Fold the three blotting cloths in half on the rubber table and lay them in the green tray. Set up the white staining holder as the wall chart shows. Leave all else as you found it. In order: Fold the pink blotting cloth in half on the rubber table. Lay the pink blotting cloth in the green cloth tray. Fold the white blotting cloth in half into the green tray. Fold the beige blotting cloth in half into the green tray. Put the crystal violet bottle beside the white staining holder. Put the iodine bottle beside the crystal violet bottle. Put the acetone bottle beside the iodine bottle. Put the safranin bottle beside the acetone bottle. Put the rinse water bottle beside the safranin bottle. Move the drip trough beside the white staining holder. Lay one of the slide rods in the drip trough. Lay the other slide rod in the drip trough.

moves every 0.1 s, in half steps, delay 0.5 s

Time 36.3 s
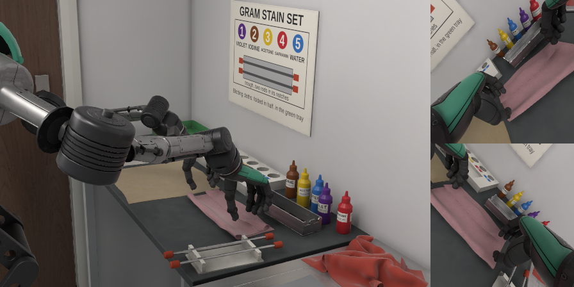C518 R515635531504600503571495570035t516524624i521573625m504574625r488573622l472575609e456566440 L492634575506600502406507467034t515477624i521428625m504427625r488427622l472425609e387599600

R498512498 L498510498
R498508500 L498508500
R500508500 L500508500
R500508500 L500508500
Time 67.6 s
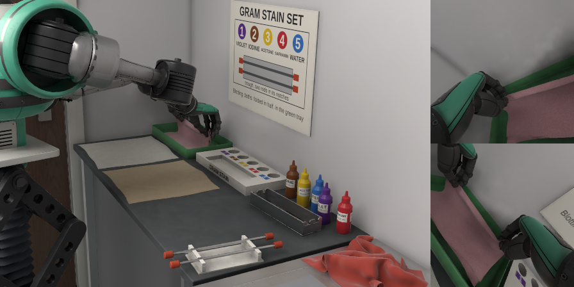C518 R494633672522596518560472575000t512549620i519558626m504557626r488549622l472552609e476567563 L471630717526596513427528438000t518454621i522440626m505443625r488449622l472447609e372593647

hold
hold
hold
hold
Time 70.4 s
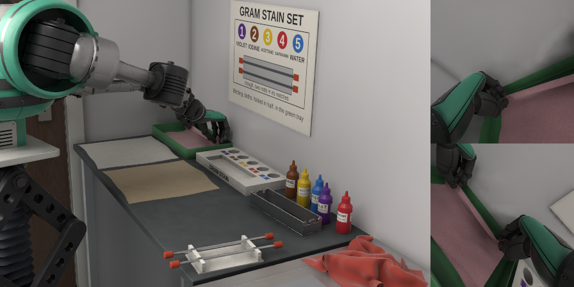C518 R500639675523596518560472575000t515542622i521557625m504557625r488555622l472558609e472570568 L477636720526596513427529438002t517459623i521442625m504442625r488443622l472442609e381585648

R500478500t500499499i500502500m500502500l500502500 L500478500i500498500r500499500l500498500
R500474500 L500476500r500499500
R498472500t500498500i500502500m500502500r500501500l500501500 L500474500t500501500m500499500r500498500
R498472500l500501500 L500474502r500499500
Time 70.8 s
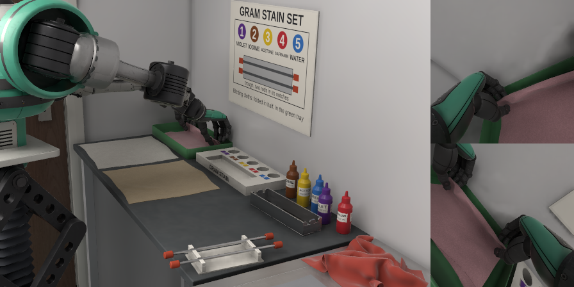C518 R500638675523596518560472575016t515531625i521562625m504562625r488562622l472564609e472570568 L478636720526596513427529438017t514470625i521438626m504438625r488437622l472436609e381585648

R498474498t500497500i500503500m500503500r500503500l500503500 L500472500t500502500i500498500m500498500r500498500l500498500
R494470487m500502500 L494470489t500503500m500498500r500498500
R490464475t500497500i500503500m500503500r500503500l500503500 L487468478i500498500e468524503
R487462469t500497500i500502500r500503500l500502500 L482468472t500503500i500497500m500497500r500497500l500497500e462526504
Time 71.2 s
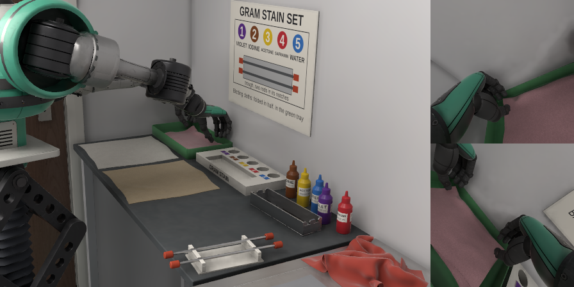C518 R500633675523596518560472575019t515530624i521564625m504564625r488564622l472566609e474567567 L478631720526596513427529438018t515470624i521436626m504436626r488436622l472434609e380585648

R485464470t500497500i500503500m500503500r500503500l500503500 L482468472i500498500r500498500
R485464470t500497500i500503500m500503500r500503500l500503500 L482468474t501504500i500496500m500496500r500496500l500496500
R486466472 L484470476
R491478483 L490480485t500502500
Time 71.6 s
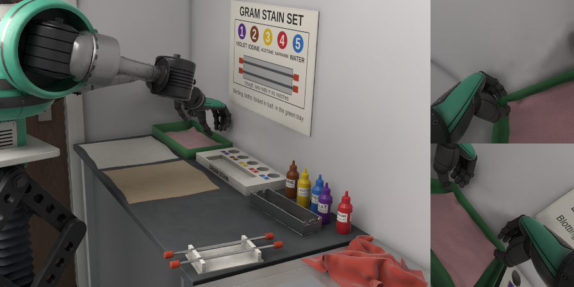C518 R499628674523596518560472575024t515527624i521566625m504566625r488567622l472569609e476565565 L477626719526596513427529438023t515472624i521435626m504435626r488434622l472432609e379586648

hold
hold
hold
hold
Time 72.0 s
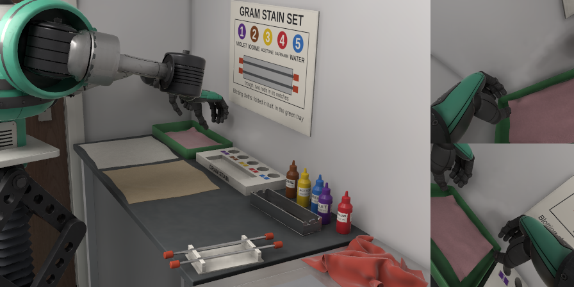C518 R496620667523596518560471575031t515524624i521570625m504570625r488571622l472572609e483561557 L473619713526595514427529438031t515476624i521430626m504430626r488430622l472428609e370592648

hold
hold
R496500501 L498500500 B500498500
R494500503 L495500505 B501495501
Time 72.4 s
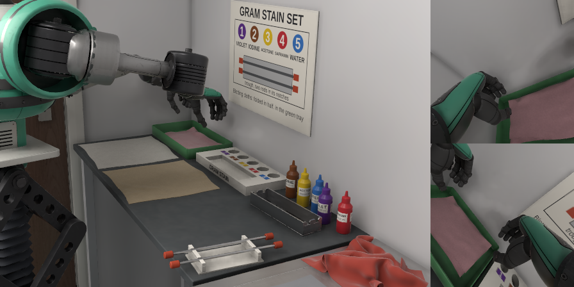C518 R496619666522596518560472575032t515524624i521570625m504570625r488571622l472573609e483561556 L473618712526596513427529438032t515477624i521430626m504430626r488429622l472427609e370593648

R493500505500502500500 L493500507500502500500 B501493502
R493500507 L493498507 B501491503
R487500510 L491500509 B501489503
R483498511 L488498512 B501488503
R483498511500502500500 L486500512500502500500 B501487503
R481500511 L484498514 B502485504
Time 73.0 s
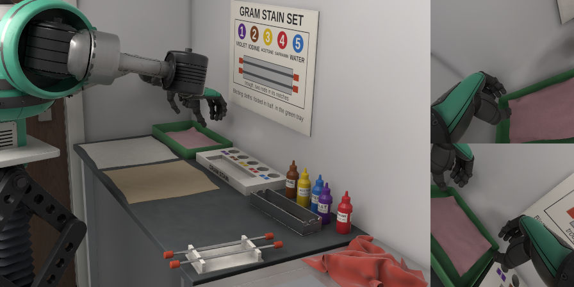C518 R496619666523596518560472575032t515524624i521570625m504570625r488571622l472573609e484561556 L472618712526596513427529438032t515477624i521430626m504430626r488429622l472427609e370592648

R482500513500502500500 L484500514500502500500 B502484505
R484500514500502500500 L486500516 B502484505
R482498515 L484500516500502500500 B501483504
R480498513500502500500 L484498514 B502483504
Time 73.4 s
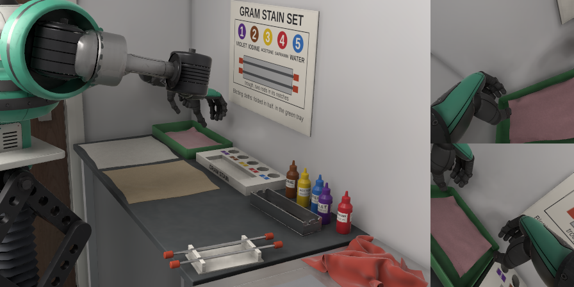C518 R496619666522596518560472575032t515524624i521570625m504570625r488571622l472573609e486561557 L473618712526596513427529438032t515477624i521430626m504430626r488429622l472427609e372592646

R481498511 L486498512500502500500 B501484504
R482500513500502500500 L486498512 B502486504
R486500512 L486500514500502500500 B501487504
R485500510 L488500512 B501488503
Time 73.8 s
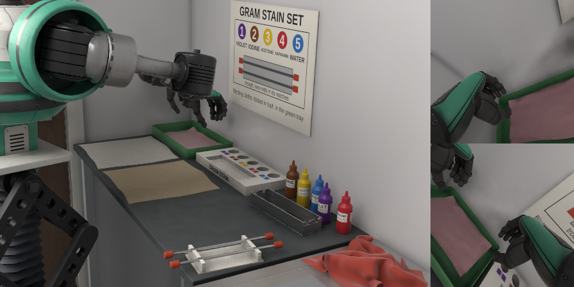C518 R495619667522596518560472575032t515524624i521570625m504570625r488571622l472573609e489561557 L473618712526596513427529439032t515477624i521430626m504430626r488429622l472427609e374592642

R489500510 L490500512 B501490502
R491498505502502500500 L493498505 B501492502
R495498505 L495500505 B501494502
R494500503
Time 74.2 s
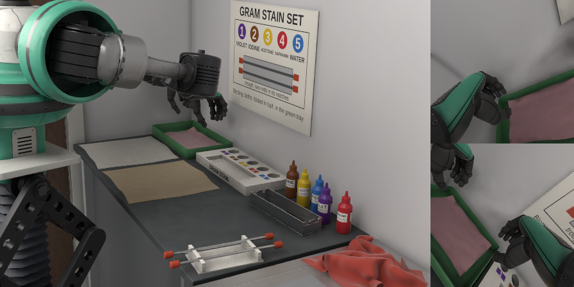C518 R496619666522596518560472575032t515524624i521570625m504570625r488571622l472573609e491562558 L473618712526596514426529439032t515477624i521430626m504430626r488429622l472427609e376591640

L496498503
hold
hold
hold
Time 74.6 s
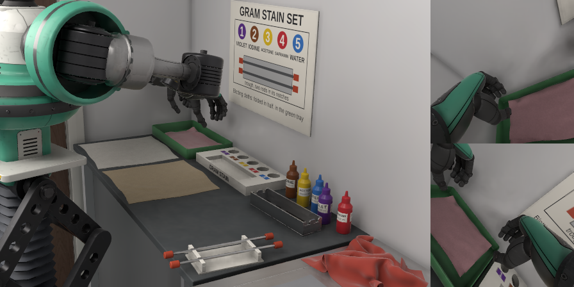C518 R496619666522596518560472574032t515524624i521570625m504570625r488571622l472573609e492562558 L473618712526596513427529439032t515477624i521430626m504430626r488429622l472427609e378591638

hold
R487502494498500502500t500499500i500501500m500501500r500501500l500501500 L487502494498500502500t500501500m500499500l500499500
R474506490t500498500l500502500 L474504490499498504500i500499500r500499500l500498500
R461508485497498505500i500501500m500501500 L461508485497498505500
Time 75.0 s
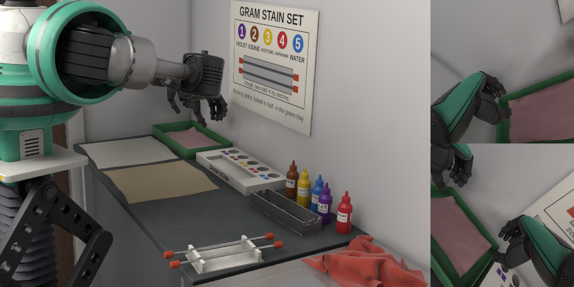C518 R496619666523596518560472574032t515524624i521570625m504570625r488571622l472573609e492562558 L472618712526596513427529438032t515477624i521430626m504430626r488429622l472427609e378591638

R457508484495498505500i500501500m500501500r500501500 L459508482497498505500t500502500i500498500m500498500r500498500
R453508483495498507500m500501500 L453510481497496507500
R449512481495498507500t500499500i500502500m500502500r500502500l500501500 L450510479495496507500l500499500
R446512478493498507500i500501500 L446510478495496509500i500499500
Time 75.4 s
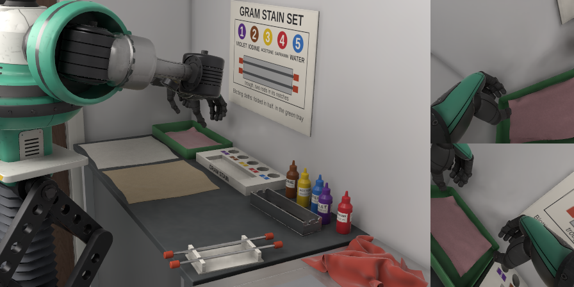C518 R494619666522596518561473575033t515523624i521571625m504571625r488571622l472573609e492562558 L471618711525596513426528438033t515477624i521430626m504429626r488429622l472427609e375592638

R442512478493498507500t500498500i500501500l500502500 L444510476495498509500t500501500i500499500m500499500r500499500l500498500
R440512478493498507500i500501500 L440512474495498509500
R438514477493498507500t500498500m500501500r500501500 L438512475493496509500t500502500i500499500m500499500r500498500
R438512477493498507500i500501500 L440512474493496509500
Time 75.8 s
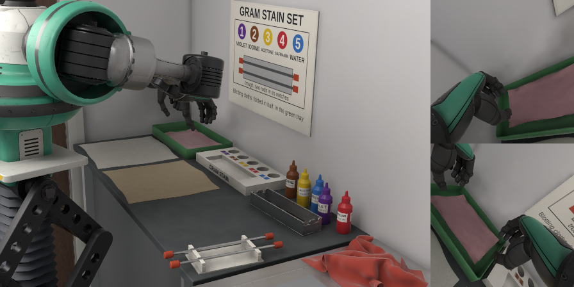C518 R485621662518597515560477576035t515522624i521572625m504572625r488572622l472574609e492563557 L462620708521597512427524436036t515479624i521428626m504427626r488427622l472426609e367596636

R440512476493498507500i500501500m500502500r500502500l501501500 L442512476493496509500i500498500m500498500l500499500
R440514476493496507500t500499500i500501500 L440512476495496509500
R440514478493496509500t500498500i500502500l500502500e486518504 L442512476495496509500t500502500r500499500l501498500
R445512480493498507500 L444512478495498509500
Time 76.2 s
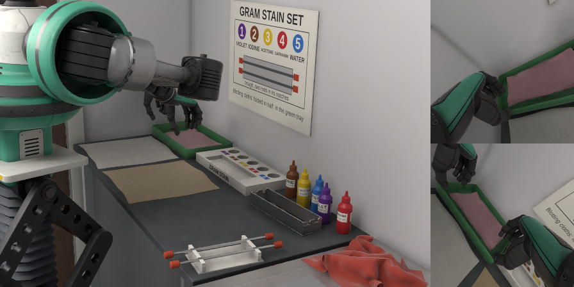C518 R473624658513599511560483578038t515520624i521574625m504574625r488574622l472576609e491565558 L450623703516598509427518434038t515480624i521427626m504426626r488426622l472424609e356598633

R448510479495498507500m500501500r500501500l500502500 L448510479495498509500i500499500m501499500r500498500l500498500
R451512481495498507500i500501500 L451510481495498507500
R455510484495498507500t500499500i500501500m500502500r500502500 L457508482495496507500t501501500i500498500m500498500
R461508485495498505500 L461508483l500499500
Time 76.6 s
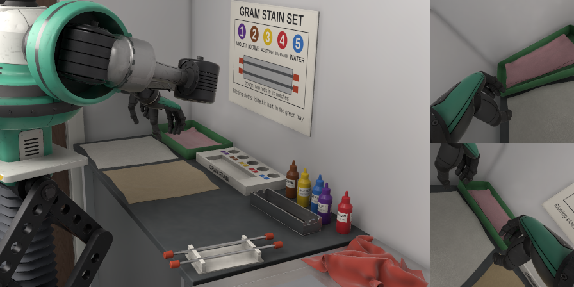C518 R460627653508599507559490580041t515519624i521575625m504575625r488576622l473577609e489567559 L437625697510599506429511431041t515481624i521425626m503425626r488425622l472423609e346599630

R468508487 L468506487497498505500
R481504493498500502500 L481504493t500501500
hold
L500500500500500502500
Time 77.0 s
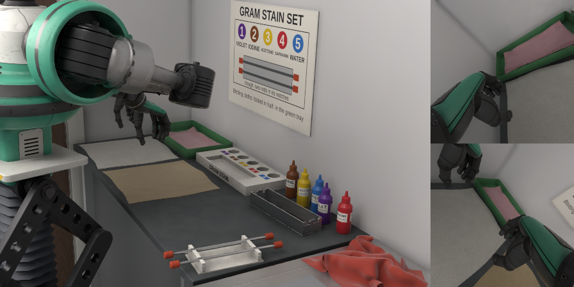C518 R449629648502600503559496581044t515518624i521576625m504576625r488577622l473579610e486569561 L426627693504600503429505429044t514483624i521424626m504424626r487423622l472421609e337598628

R500500500
hold
L500500500
R498512500 L498512498
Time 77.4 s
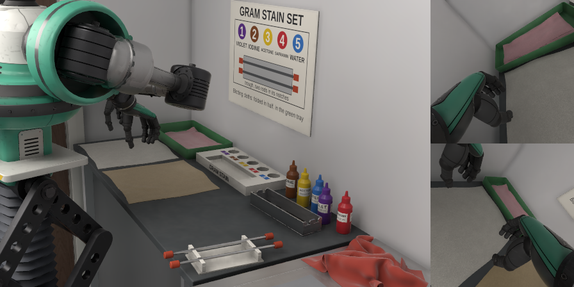C518 R443630646500600501558499581045t514517624i521577625m504578625r488578622l473579610e485570561 L421629690502600501430502428046t515483624i521423626m504422626r487423622l472420609e334598626

R496524501 L498524498
R496530499 L496532499
R496530499 L496534499
R494530499 L496534499
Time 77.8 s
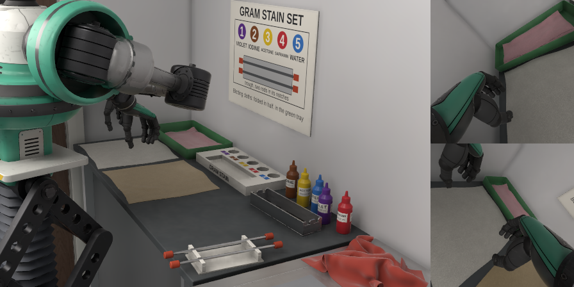C518 R443631646500600501558499581045t514517624i521577625m504578625r488578622l473579610e485570561 L421629691501600502430502428046t515484624i521423626m504422626r487423622l472420609e334598627

R494530499 L496532499
R496526501 L498526498
R498520500 L498522498
R500512500 L500512498
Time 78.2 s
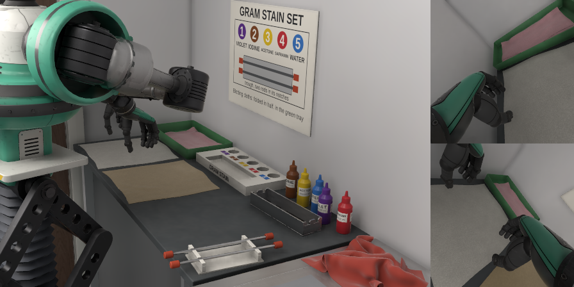C518 R442635646500600501558499581045t514517624i521577625m504578625r488578622l473579610e483572561 L420633690501600501430502428046t515484624i521423626m504422626r487423622l472420609e334599625

R502508500 L500508500
R500504500 L500506500
R500504500 L500508500
hold
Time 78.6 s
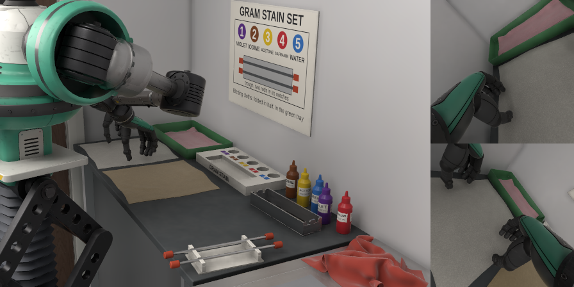C518 R441641646500600501558499581045t514517624i521577625m504578625r488578622l473579610e482574562 L419639690501600501430502428046t515484624i521423626m504422626r487423622l472420609e333600623

hold
Rt501499501 Lt500499500i500500499
R500504500t501501501i500498500m500497500r500498500l500499500 L500506498500500498500t500497501i500502500m500502500r500502500l500502500
Rt501505500m500498500r500494500l500495500 Lt500494500i500503500r500506500l500507500
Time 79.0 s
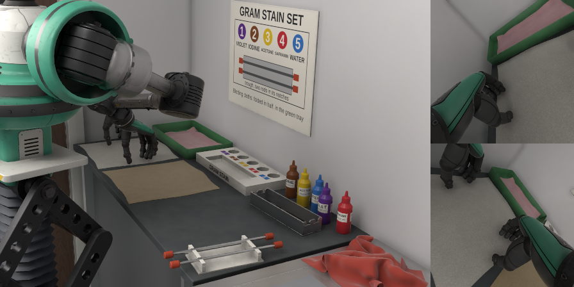C518 R441643646500600501558499581045t514517624i521577625m504578625r488578622l473579610e481575562 L419641690501600502430502428047t515484624i521423626m504422625r487423622l472420609e333600623

Rt501511498i500494499m500497499l500494500 L500506500500500500500t501488498i500506499m500503499
Rt501501500i500499500m500499500r500500499l500500499 Lt502483497i500509499m500505499r500505500l500505500
R503504504502500498500i500501500r500503500l500503500 Lt502487498i500506499r500503500l500503500
Rt501498501r500503500l500503500 Lt501495499i500502500r500503500l500503500
Rt501499500 Lm500503500r500504500l500504500
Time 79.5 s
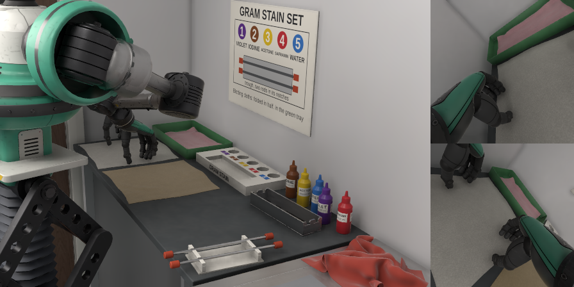C518 R441643646500600501558499581043t514518624i521576625m504576625r488576622l473578610e481575562 L419641690502600502430503428044t514483625i521425625m504424625r488425622l472423609e333600623

Rt501502500i500498500m500498500r500498500l500498500 Lt500502501
Rt501505499i500498500m500499500r500494500l500494500 Lt499503501r500501500l500501500
Rt500502500i500499500m500499500r500498500l500498500 Lt499505502i500497501m500500501r500496500l500496500
Rt501505500i500499500m500499500r500496500l500496500 Lt499507502i500495501r500493500l500493500
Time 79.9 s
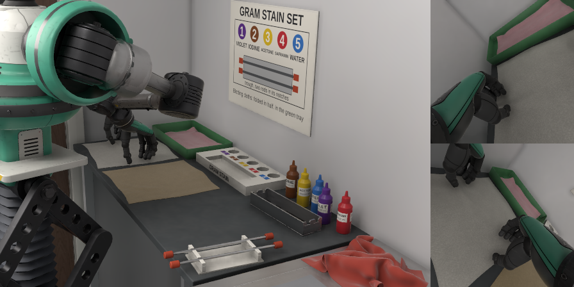C518 R441643646501600501558499581042t514518624i521575625m504575625r488576622l472578609e481575562 L420641690502600502430503428027t516471623i521432624m504427624r488431622l472429609e333600623

Rt501511498i500496499m500497499r500497500 Lt499505501i500498500m500502500r500497500l500496500
Rt500504500i500498500m500497500r500499500l500499500 Lt499506501
Rt501508499i500497500r500498500l500498500 Lt499506501i500501500m501502500
Rt500499501i500501501r500502500l500501500 Lt499507501
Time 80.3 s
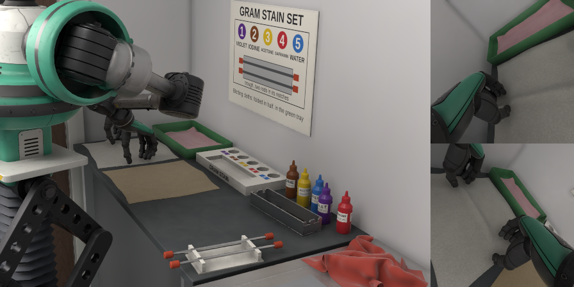C518 R441643646501600501558499581040t515519624i521573625m504574625r488572622l472574609e481575562 L420641690502600503430503428028t516472623i521431625m504428625r488432622l472430609e333600623

Rt501506500i500499500m500499500r500497500l500497500 Lt499504501i500501500m500503500r500502500l500503500
Rt502515497i500494499m500496499r500496500l500497500 Lt500499500m500501500r500505500l500506500
Rt501502500i500500501m501500500r500499500l500499500 Lt500493498i500504499m500502499
Rt501509499i500497500m500498500r500497500l500497500 Lt501487497i500506499m500504499
Rt500497501i500501501m500501501r500502500l500501500
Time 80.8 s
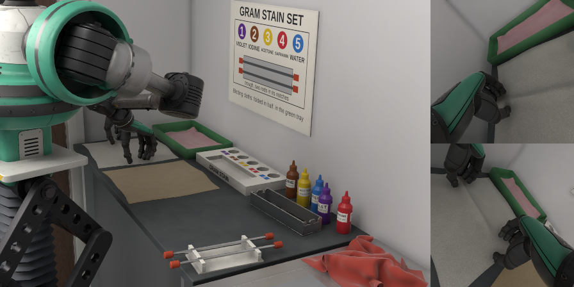C518 R441643646501600501558499581034t515521624i521570625m504571625r488569622l472571609e481575562 L420641690502600502430503428029t516473624i521429625m504429625r488429622l472426609e333600623

Rt500507499i500495499m500498500r500496500l500496500 L498504500t501486496i500507499m500506499r500501500
Rt501516496i500491498m500495499r500496500l500496500 Lt501489496i500507498m500507498r500502500l500502500
Rt502519495i500490497m500494498 Lt500494498i500505499m500506499r500503500l500503500
Rt500498500i500501500m500500501r500501500l500501500 Lt499502501i500501500r500503500l500504500
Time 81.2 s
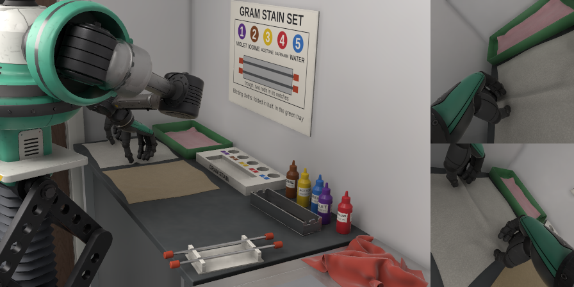C518 R441643646501600501558499581027t515527624i521568625m504569625r488567622l472569609e481575562 L420641690502600502430503428025t516470623i521432624m504429625r488434622l472432609e333600623

Rt499488503i500507502m500502501r500504500l500504500 Lt499506503i500498501m500501501
Rm500503502 Lt499508503i500497501r500502500
Rt499491502i500504501m500503501 Lt499507503r500502500l501502500
Rt499492502i500503501 Lt500506502i500498501
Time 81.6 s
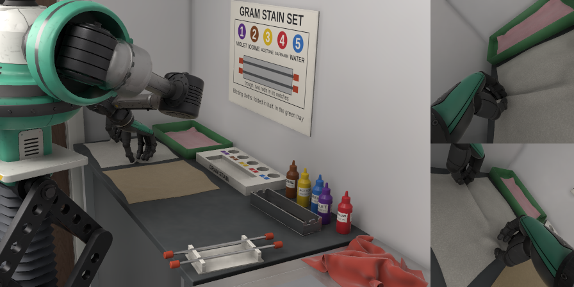C518 R441643646501600501558499581008t516539621i521559624m504564624r488563622l472565609e481575562 L420641690502600502430503428002t517454619i521440623m504435623r488436622l472434609e333600622

Rt500492502m500502501 Li500498501
Rt500492502 Lt500504501i500498501m500500501
Rt500492502i500501500
Rt500492502m500500499 Lt500504502i500497501
